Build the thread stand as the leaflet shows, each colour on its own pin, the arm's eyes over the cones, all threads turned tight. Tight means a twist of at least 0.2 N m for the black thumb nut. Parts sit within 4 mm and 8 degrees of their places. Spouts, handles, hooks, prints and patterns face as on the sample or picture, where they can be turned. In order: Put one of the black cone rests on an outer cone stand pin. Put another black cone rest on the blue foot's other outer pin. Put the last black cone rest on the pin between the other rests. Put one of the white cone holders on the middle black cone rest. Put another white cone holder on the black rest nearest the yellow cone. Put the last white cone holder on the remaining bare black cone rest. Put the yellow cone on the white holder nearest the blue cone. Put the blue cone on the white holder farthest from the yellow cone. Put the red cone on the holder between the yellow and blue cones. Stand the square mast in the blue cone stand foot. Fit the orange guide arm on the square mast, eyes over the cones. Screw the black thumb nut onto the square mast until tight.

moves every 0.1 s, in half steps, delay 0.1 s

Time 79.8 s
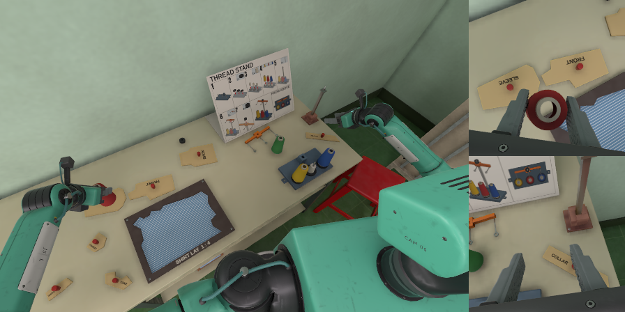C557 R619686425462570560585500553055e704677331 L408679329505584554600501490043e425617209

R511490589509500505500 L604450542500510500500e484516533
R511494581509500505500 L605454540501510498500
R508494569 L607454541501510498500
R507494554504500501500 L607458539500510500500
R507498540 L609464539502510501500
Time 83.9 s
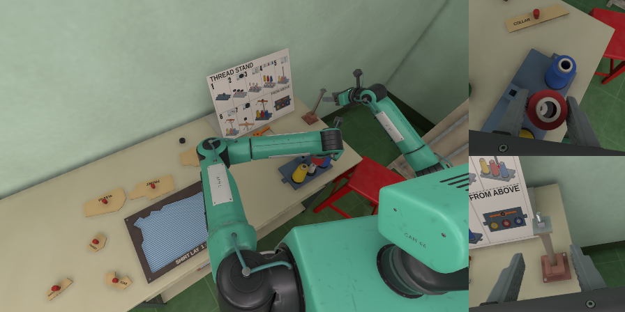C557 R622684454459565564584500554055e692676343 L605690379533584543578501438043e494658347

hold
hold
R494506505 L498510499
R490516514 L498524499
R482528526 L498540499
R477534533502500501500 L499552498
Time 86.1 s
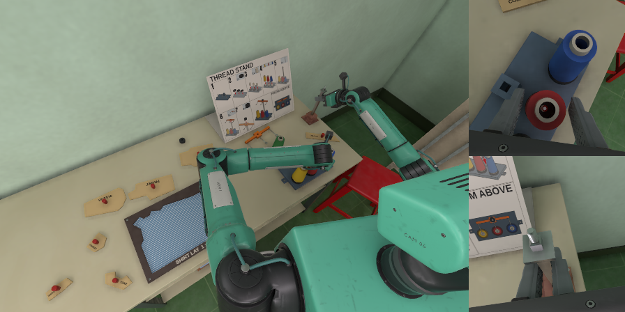C557 R615695465459564565584500554011e681679348 L605708379533584543578501438054e493667343

R499468498 L497466497
R499452498 L494450498
R497440495 L485442502
R493442481 L458452506500502500500
R485448466 L431466513501504498500
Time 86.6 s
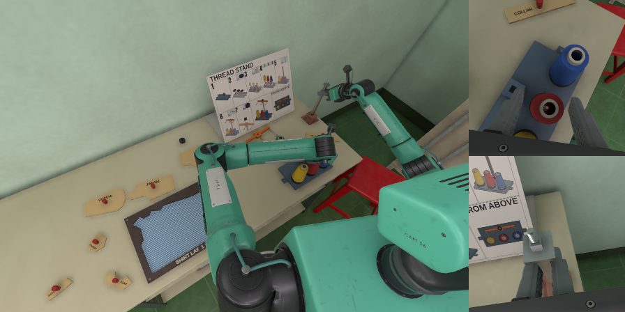C557 R615685464459564565584500554011e682676350 L602698379533584543578501438054e492662345

R477460445 L411482517501506498500
R473470425 L400494520501506498474
R469482415 L399504524501506498500
R468490411 L400510526500506500500e417492458
R468496411 L404512536500506500500e425490458
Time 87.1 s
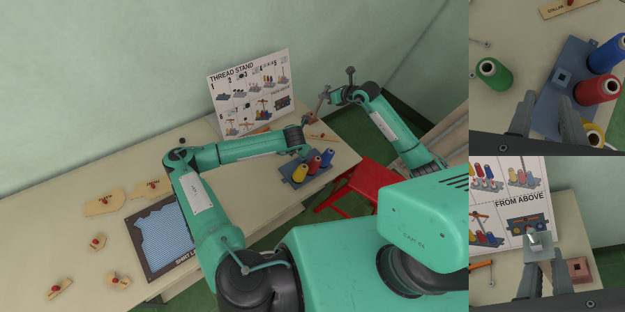C557 R608677444459564565585500553011e690677345 L574696387537583541574500433028e465658335

R470500412 L408516543501506498500e438488462
R468504411 L412520551501508498500e450494466
R467506410 L417522559502508501500e463498472
R468508413 L426524565502506501500
R468510413 L431526569501506498500
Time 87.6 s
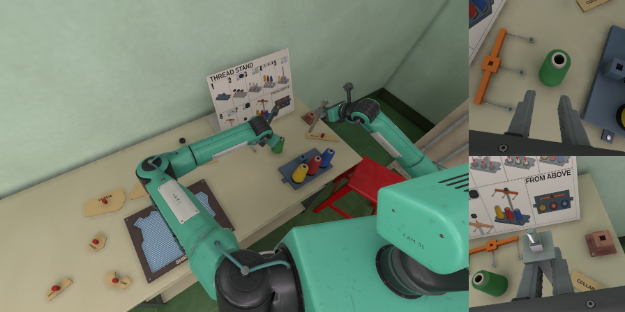C557 R601678423459564565585500553011e693680339 L553701400540583540570500429028e453657327

R470510412 L436532573501506498500
R470510414 L441536572501506498500
R471510422 L447538565500506500500
R476508434 L454540555502504501500
R484506449 L469538534
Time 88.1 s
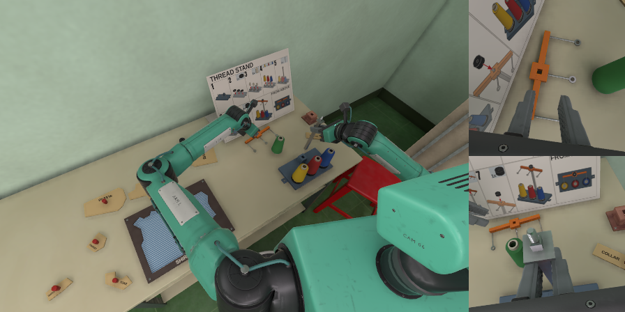C557 R593681400459564565585500553011e694686334 L537711420543582537566499425028e454659326

R488504465 L485530516
R493502481 L494516505
hold
hold
hold
hold
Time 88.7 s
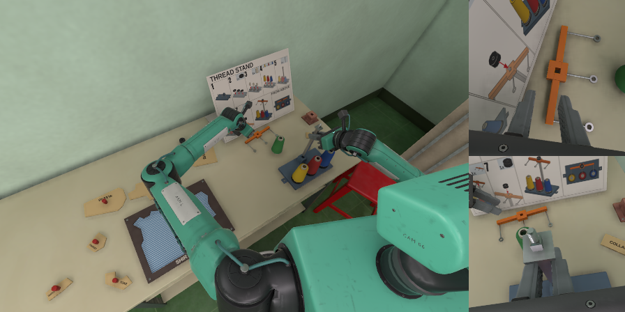C557 R591682395459564565584500554011e693688332 L534717424543582538566500425028e456662327

hold
L501498498
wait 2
L504498499500502500500
R499502498 L508498500
R499506498 L511498499
R499508498 L511500499
R499506498 L511500499
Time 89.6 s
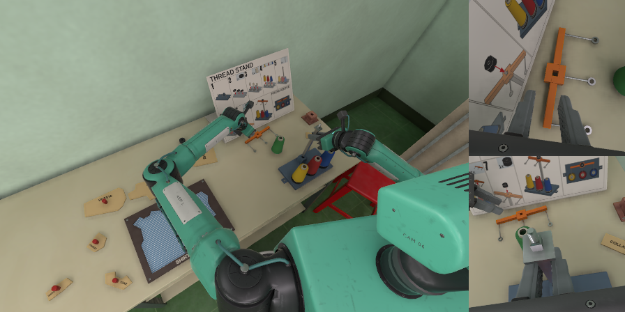C557 R591684395459564565584500554011e693689332 L536717424543582537565500424028e457662328

R499506498 L511502499
R499508498500502500500 L511502499
R501508496 L510504501500502500500
R501508496 L508504500
R501512498 L508506500
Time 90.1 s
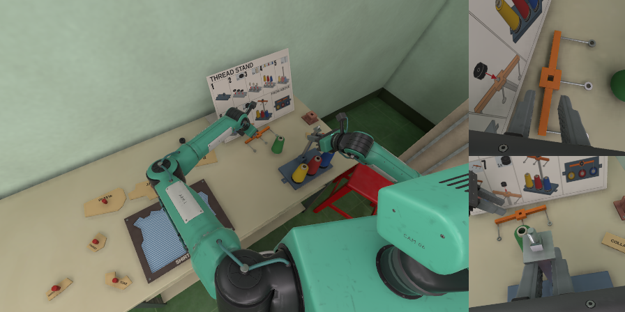C557 R591685394459563566585500553011e693690331 L539718425544582537565500424028e459663329

R500498500500500500500 L498498499
R500498500498500499500 L496494499
hold
hold
hold
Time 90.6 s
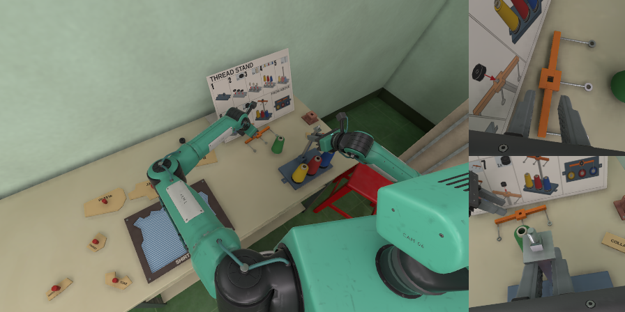C557 R591685395459564565585500553011e693690331 L539718425544582537565500424028e459663329

hold
L501498498
R498500499499500498500
R498502501
R498506501
R500510500
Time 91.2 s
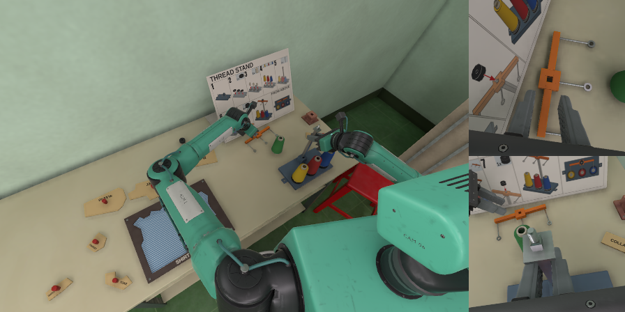C557 R590685395460564565585500553011e692690332 L539718425544582537565500424028e459663329

R501498498
R500498500
hold
hold
hold
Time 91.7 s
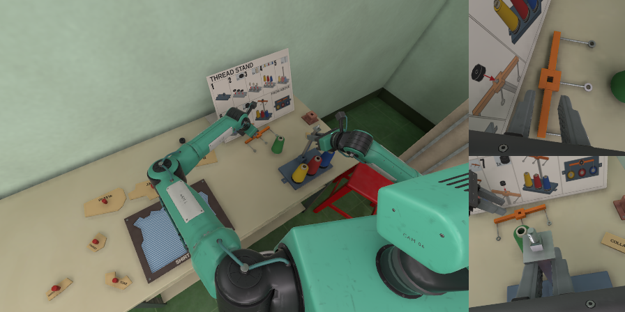C557 R590685395460565565585500553011e692690332 L539718425544582537565500424028e459663329

hold
hold
R501498496
R502498494
R502502492
R502506494
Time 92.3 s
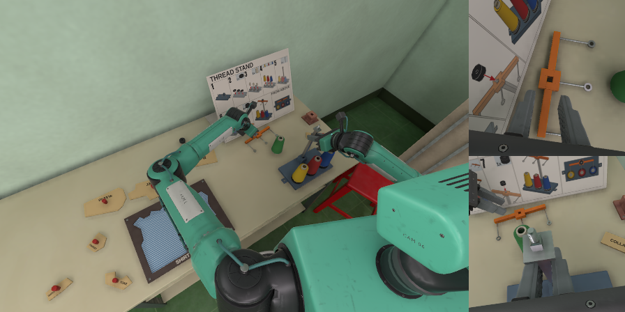C557 R591685395460564565585500553011e692690331 L539718425544582537565500424028e459663329

R501510496
R501516498
R500498500498500499500
hold
hold
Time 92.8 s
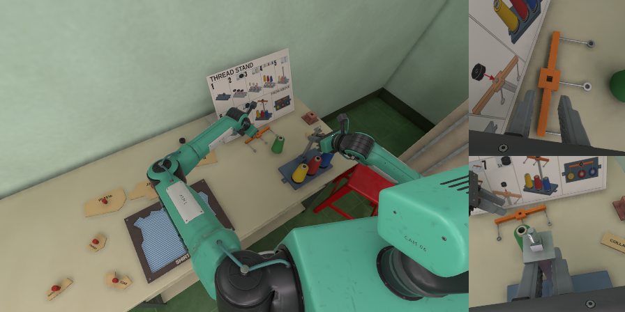C557 R591685394459564565585500553011e693690331 L539718425544582537565500424028e459663329

hold
hold
R499498496
hold
R497498497
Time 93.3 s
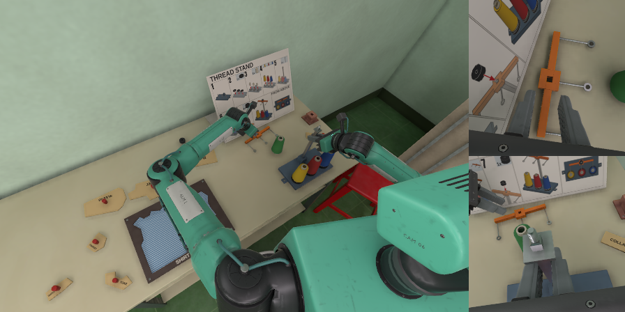C557 R591685394459564565585500553011e693690331 L539718425544582537565500424028e459663329

R497500497
R497504497
R499508498500500500500
R499508498
R499508498
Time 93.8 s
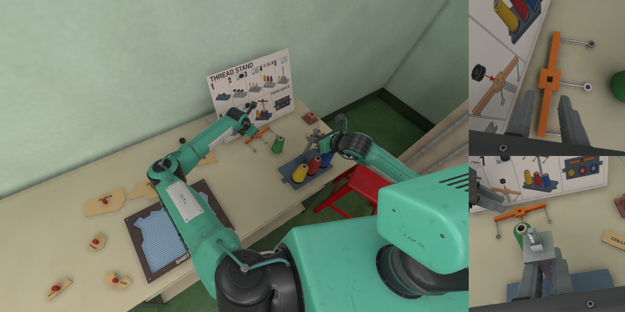C557 R590687394460564565585500553011e692691330 L539718425544582537565500424028e459663329

R499508498
R499508498
R499508498
R499508498
R499508498
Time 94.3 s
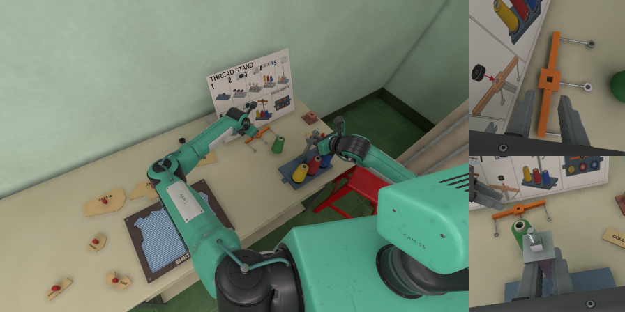C557 R590690394460564565585499553011e693691329 L539718425544582537565500424028e459663329

R499508498
R499508498
R499508498
R499508498
R499508498
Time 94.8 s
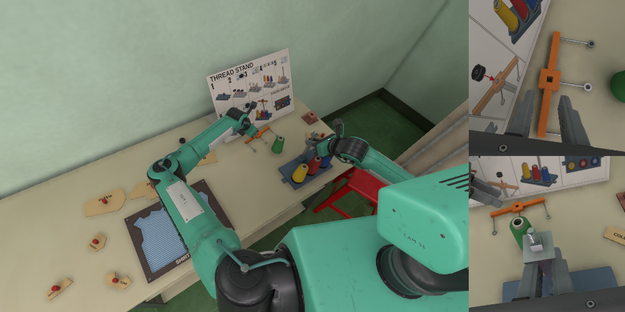C557 R590693394460564565585499553011e693692328 L539718425544582537565500424028e459663329

R499508498
R499506498
hold
hold
R498506499
R499508498
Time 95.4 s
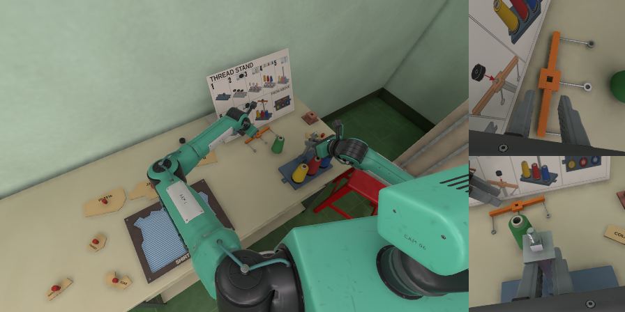C557 R591694394460564565585499553011e693693327 L539718425544582537565500424028e459663329

R501510496
hold
R499512498
R499512498
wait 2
L502508499
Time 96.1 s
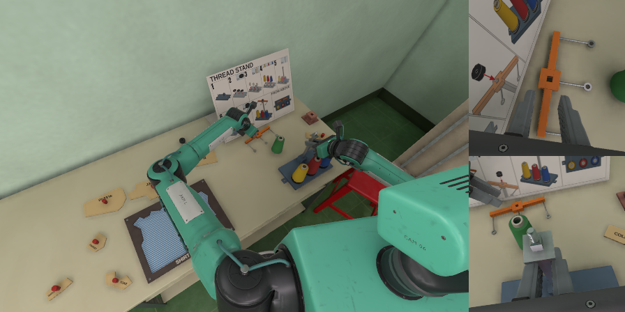C557 R591694394459563566585499553011e694693326 L539718425544582537565500424028e459663329

L504522499
L506530500
L506532500
L506530502
L506526502
